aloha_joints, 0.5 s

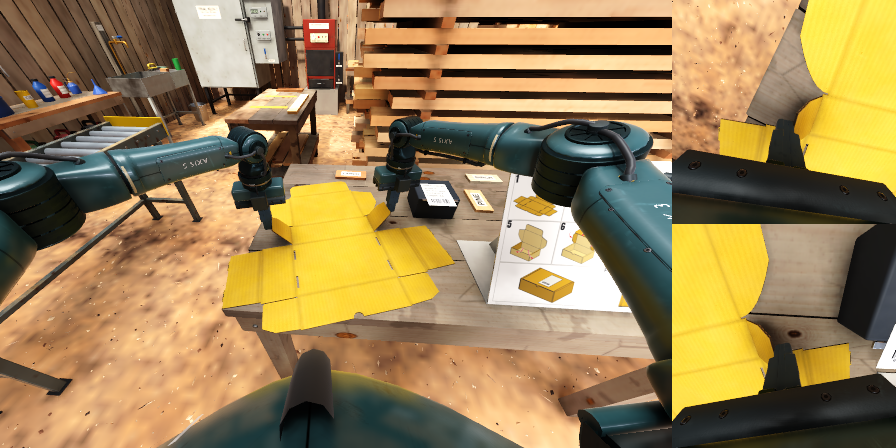R joints 98 23 -112 54 -72 79 -160, 611 -207 63, 0 1 -100, 13 -99 -1, 0. L joints 92 23 -97 69 -86 85 -126, 565 132 63, 0 1 -100, 13 -99 -1, 0. Torso joints 311. Base. Camera 112 -7 447, 75 -6 -66, -9 -100 0
[1.613, 0.399, -1.698, 1.206, -1.503, 1.487, -2.206, 0.00, 1.710, 0.395, -1.954, 0.940, -1.263, 1.381, -2.785, 0.00, 0.311, 0.000, 0.000, 0.000]

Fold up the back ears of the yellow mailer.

[1.588, 0.261, -1.650, 1.087, -1.500, 1.479, -2.188, 0.00, 1.714, 0.326, -1.938, 0.970, -1.221, 1.362, -2.697, 0.00, 0.314, 0.000, 0.000, 0.000]
